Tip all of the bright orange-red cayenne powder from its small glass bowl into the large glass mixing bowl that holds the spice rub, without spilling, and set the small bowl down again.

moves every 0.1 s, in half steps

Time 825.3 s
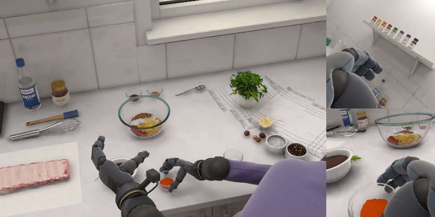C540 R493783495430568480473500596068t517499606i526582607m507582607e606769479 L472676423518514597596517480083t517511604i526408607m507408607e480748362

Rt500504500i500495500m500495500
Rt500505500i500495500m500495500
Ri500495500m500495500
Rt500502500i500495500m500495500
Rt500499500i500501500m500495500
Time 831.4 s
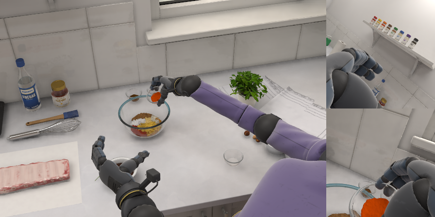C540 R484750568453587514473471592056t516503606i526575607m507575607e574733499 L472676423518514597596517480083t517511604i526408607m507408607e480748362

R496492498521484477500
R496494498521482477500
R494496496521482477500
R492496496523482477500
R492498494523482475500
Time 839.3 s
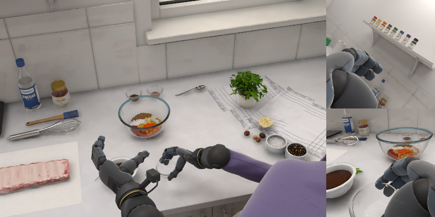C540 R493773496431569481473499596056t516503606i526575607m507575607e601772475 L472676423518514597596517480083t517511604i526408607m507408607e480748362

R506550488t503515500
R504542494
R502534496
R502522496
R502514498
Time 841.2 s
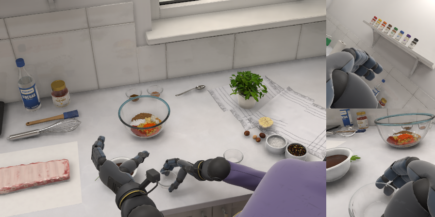C540 R494784495430569481473500596062t517500606i526577607m507577607e604775470 L472676423518514597596517480083t517511604i526408607m507408607e480748362

Rt500488498i500517500m500514500
Rt500491498i500513499m500512499
hold
Ri500502500m500502500
hold
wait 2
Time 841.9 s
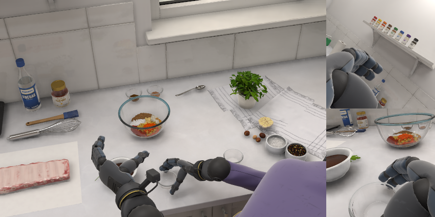C540 R493784495430569481473500596083t517489604i526592607m507592607e604775469 L472676423518514597596517480083t517511604i526408607m507408607e480748362

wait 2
R506492500
R516482501
R526468505
R534458507
R538446511
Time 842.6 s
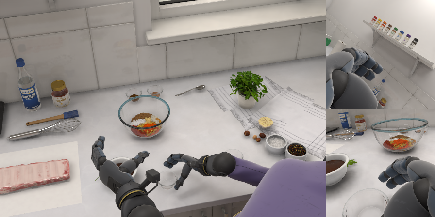C540 R498778496430569481473500596083t517489604i526592607m507592607e608774472 L472676423518514597596517480083t517511604i526408607m507408607e480748362

R542438511e527476533
R542434509
R538434509
R532442507
R526450505
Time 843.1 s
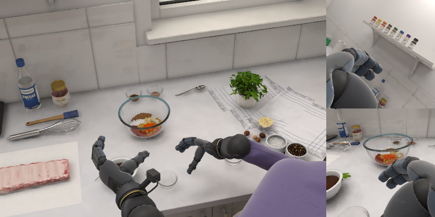C540 R509762499430569481473500596083t517489604i526592607m507592607e614768479 L472676423518514597596517480083t517511604i526408607m507408607e480748362

R518464503
hold
R502494498
hold
hold
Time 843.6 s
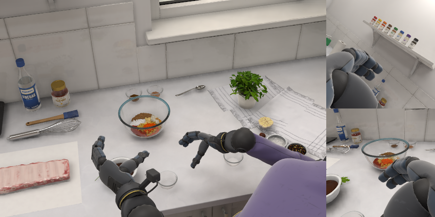C540 R511758500430569481473500596083t517489604i526592607m507592607e615767481 L472676423518514597596517480083t517511604i526408607m507408607e480748362

hold
hold
hold
hold
hold
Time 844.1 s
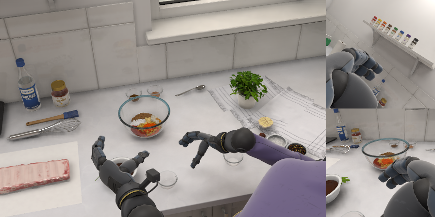C540 R511758500430569481473500596083t517489604i526592607m507592607e615767481 L472676423518514597596517480083t517511604i526408607m507408607e480748362

done
